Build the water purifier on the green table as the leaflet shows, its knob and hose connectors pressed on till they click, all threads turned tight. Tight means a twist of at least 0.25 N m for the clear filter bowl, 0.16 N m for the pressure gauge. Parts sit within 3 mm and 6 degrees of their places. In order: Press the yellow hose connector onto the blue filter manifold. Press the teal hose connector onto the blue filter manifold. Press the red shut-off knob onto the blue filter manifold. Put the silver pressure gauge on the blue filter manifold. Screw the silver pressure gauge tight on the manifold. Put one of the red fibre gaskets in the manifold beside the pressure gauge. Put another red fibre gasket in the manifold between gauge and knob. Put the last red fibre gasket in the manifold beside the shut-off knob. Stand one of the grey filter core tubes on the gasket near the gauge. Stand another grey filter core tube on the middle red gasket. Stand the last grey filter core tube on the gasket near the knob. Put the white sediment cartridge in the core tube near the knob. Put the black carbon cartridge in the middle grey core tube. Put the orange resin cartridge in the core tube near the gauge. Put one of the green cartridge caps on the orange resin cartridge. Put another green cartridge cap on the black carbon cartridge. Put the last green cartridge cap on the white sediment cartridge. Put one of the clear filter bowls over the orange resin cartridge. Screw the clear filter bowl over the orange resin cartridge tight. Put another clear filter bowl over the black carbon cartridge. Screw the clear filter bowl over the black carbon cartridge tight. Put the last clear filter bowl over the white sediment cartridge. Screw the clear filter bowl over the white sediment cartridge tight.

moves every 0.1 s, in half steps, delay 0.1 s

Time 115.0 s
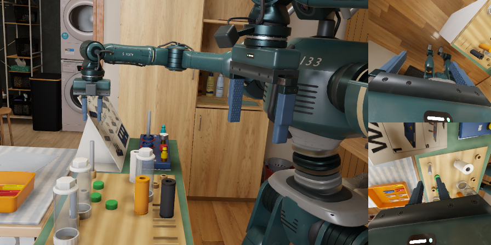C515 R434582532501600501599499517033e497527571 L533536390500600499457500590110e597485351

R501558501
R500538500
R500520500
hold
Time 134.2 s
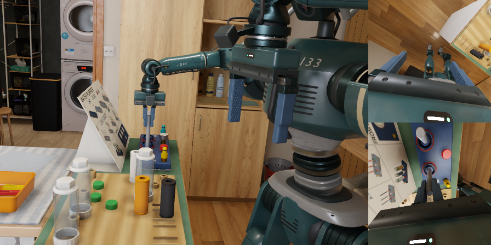C515 R475593578501600500599499517014e545524598 L533536390500600499457500590110e597486351

R500518500
R500516500
R500516500
R500514500
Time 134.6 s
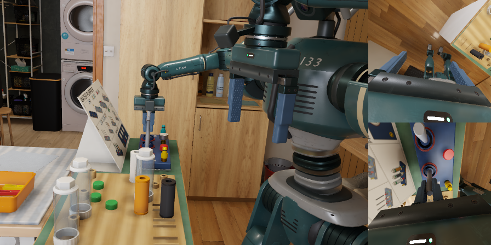C515 R475598578501600500599499517014e545525598 L533536390500600499457500590110e597486351

hold
hold
R500502500500500500512
hold
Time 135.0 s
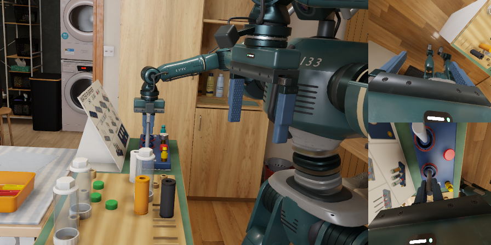C515 R475598578501600500599499517014e544525598 L533536390500600499457500590110e597486351

hold
hold
R500498500
R500486500
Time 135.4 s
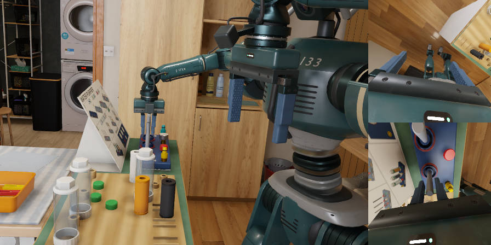C515 R475599578501600500599499517026e544525598 L533536390500600499457500590110e597486351

R500472500
R500454500
R500440494
R499444469500496500500
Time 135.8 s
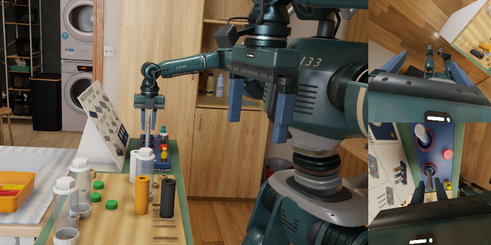C515 R475591578501600500599499517026e546524598 L533536390500600499457500590110e597486351

R495458442500492500513
R492488420500488500500
R490514409500486500528e452504492
R491528405499484499500e443506488
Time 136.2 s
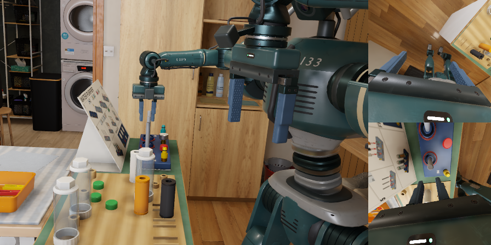C515 R474585565500600500597500523039e539524597 L533536390500600499457500590110e597486351

R491530405499482499500e438504486
R493530406500484500500
R493530409499484501500
R494526419500486500500
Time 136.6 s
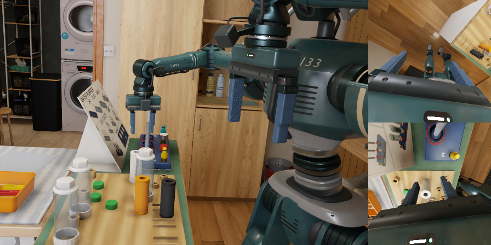C515 R472591545501600500594499535054e526525593 L533536390500600499457500590110e597486351

R493522433500490500500
R496516452500494500500
R499510469499496501500
R499504484
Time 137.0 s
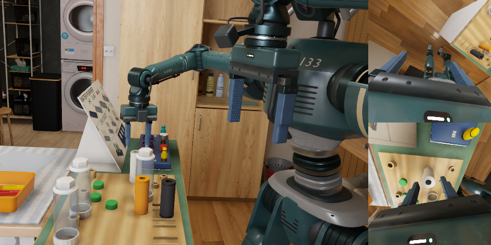C515 R471596531501600500591499541054e517526588 L533536390500600499457500590110e597486351

hold
R500500500
hold
R500502500
R500508500
R499518501
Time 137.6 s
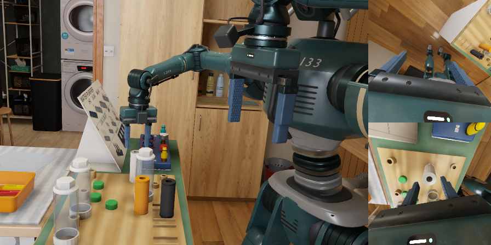C515 R471596531500600500591500542054e517526588 L533536390500600499457500590110e597486351

R499530501
R500540500
R500544500
R500542500
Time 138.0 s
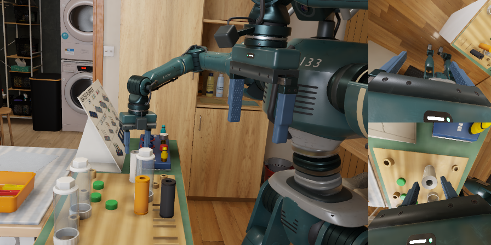C515 R471603531501600500591500542054e515527587 L533536390500600499457500590110e597486351

R500530500
R500520500
R500510500
R500504500
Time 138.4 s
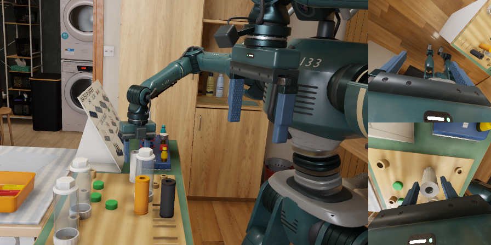C515 R471609531500600500591500542054e514528586 L533536390500600499457500590110e597486351

hold
R500500500500500500481
hold
hold
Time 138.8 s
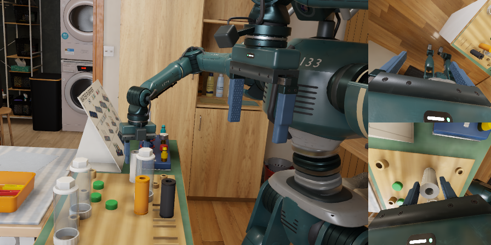C515 R471609531500600500591500542041e514528586 L533536390500600499457500590110e597486351

hold
hold
hold
R500486503500500500495
R500470508500498500500
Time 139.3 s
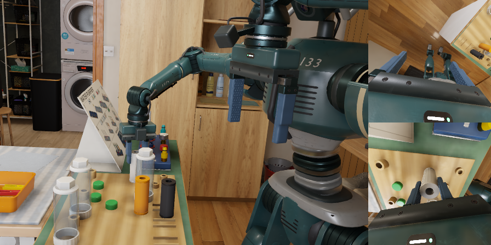C515 R471608531500600500591500542039e514528586 L533536390500600499457500590110e597486351

R502450523500496500500
R504436540500494500500
R506424554500490500500
R507416564500488500500
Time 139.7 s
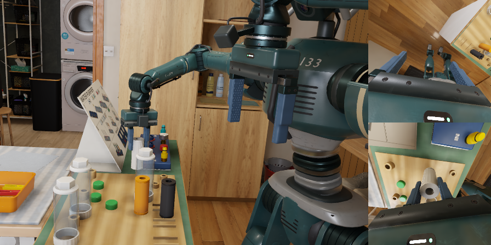C515 R472595539500600500589500546039e523525591 L533536390500600499457500590110e597486351

R506414568501486499500e557498524 Le500498500
R506414568501484499500e550506519
R506414568501484499500
R507416570501484499500
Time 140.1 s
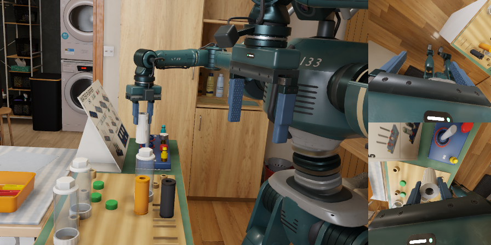C515 R473575555500600500582500557039e534525596 L533536390500600499457500590110e597486351

R505418571500482500500
R505428577500482500500
R506454581501484499500
R507482575501486499500e525506504
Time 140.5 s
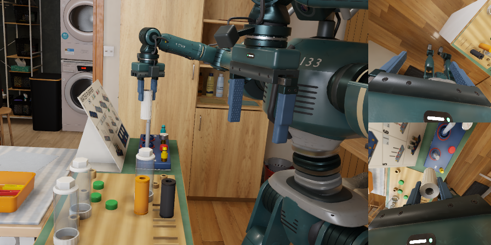C515 R474562569501600500575500566039e541525597 L533536390500600499457500590110e597486351

R505500558501488499500e522508504
R503508538500492500500
R501506518
hold
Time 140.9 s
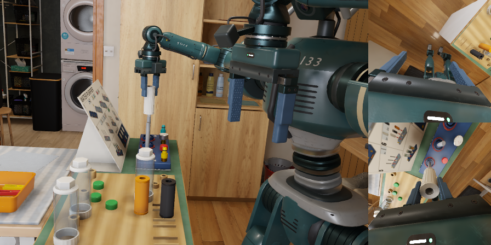C515 R475563578501600500571499570039e544526598 L533536390500600499457500590110e597486351

hold
R500500500
R500502500
R500514500
R500526500
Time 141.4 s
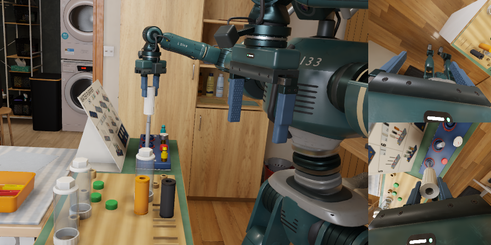C515 R475564579501600500571499570039e545526598 L533536390500600499457500590110e597486351

R500534500
R500536500
R500528500
R500520500
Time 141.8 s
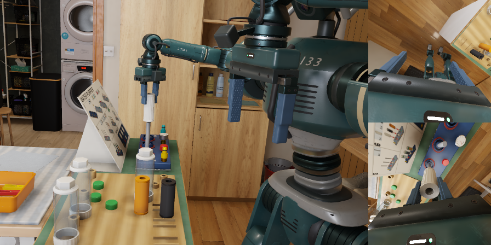C515 R475571579501600500571499570039e546526598 L533536390500600499457500590110e597486351

R500522500
R500528500
R500540500e506506500
R501552499e503504500
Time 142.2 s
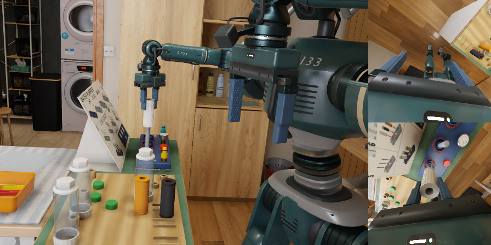C515 R475577578501600500571499570039e547526598 L533536390500600499457500590110e597486351

R500558500e503502500
R500560500e503502500
R500560500
R500558500
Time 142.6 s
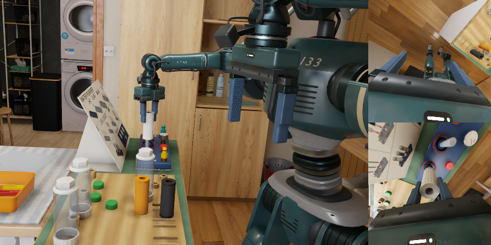C515 R475590578501600500571500570039e546526598 L533536390500600499457500590110e597486351

R500552500
R500540500
R500528500
R500516500
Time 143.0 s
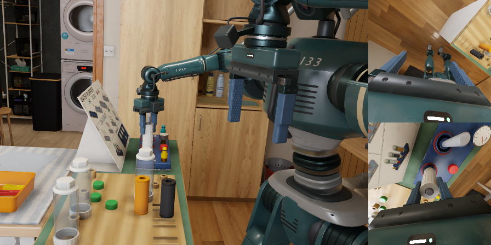C515 R475599578501600500571500570039e545526598 L533536390500600499457500590110e597486351

R500508500
hold
hold
hold
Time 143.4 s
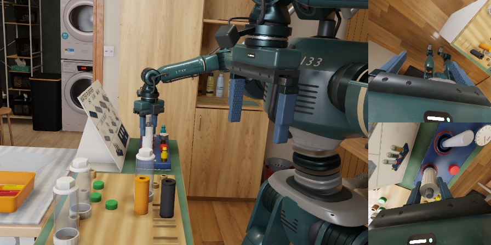C515 R475600578501600500571500570039e544526598 L533536390500600499457500590110e597486351

R499500501
hold
hold
hold
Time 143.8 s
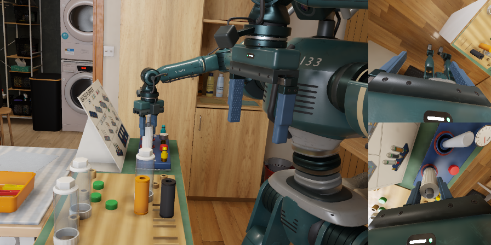C515 R475600578501600500571500570039e544526598 L533536390500600499457500590110e597486351

R501502499500500500512
hold
R500500500
hold
hold
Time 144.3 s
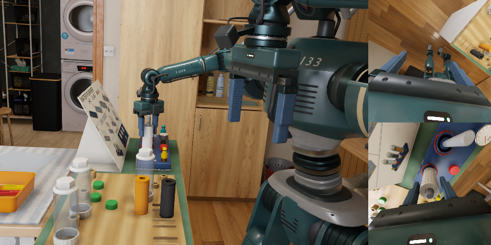C515 R475600578501600500571500570051e544526598 L533536390500600499457500590110e597486351

R500488500
R501474499
R503452497
R502434496
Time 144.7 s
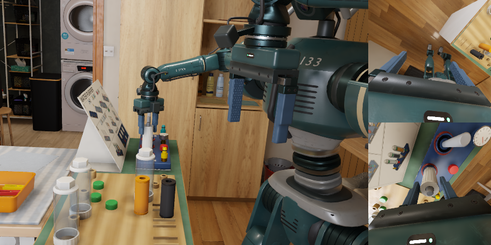C515 R475596578501600500571500570051e546525598 L533536390500600499457500590110e597486351

R507428475
R514432447e500502500
R518454421e490508498
R521480405
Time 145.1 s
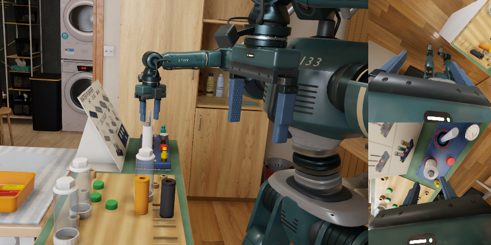C515 R478581568501600500571500570051e546526598 L533536390500600499457500590110e597486351

R526498398
R524502396
R524500396
R526500395500500500503
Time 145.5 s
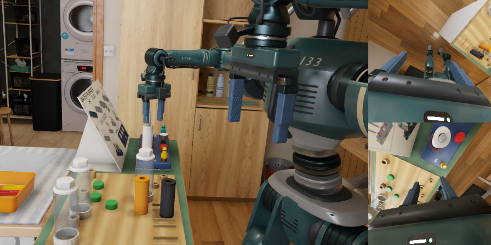C515 R482580549501600500571499570051e538525597 L533536390500600499457500590110e597486351

R526500395
R524500396
R524500396
R524500396
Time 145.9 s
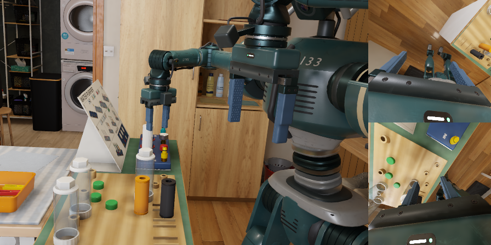C515 R488580527500600501571499570054e522524591 L533536390500600499457501590110e597486351

R524500396
R524502396e407494434 Le500500500
R524506396e409488421
R523510398e412496410
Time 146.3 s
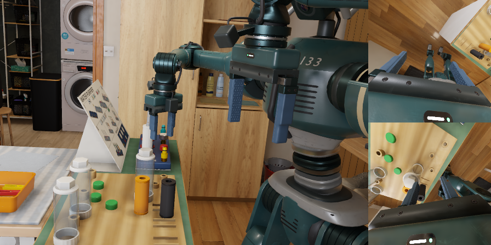C515 R493581505500600501571499570054e501523576 L533536390500600499457501590110e597486351

R524522402e422506406
R524536408e436512404
R520548422
R514554441
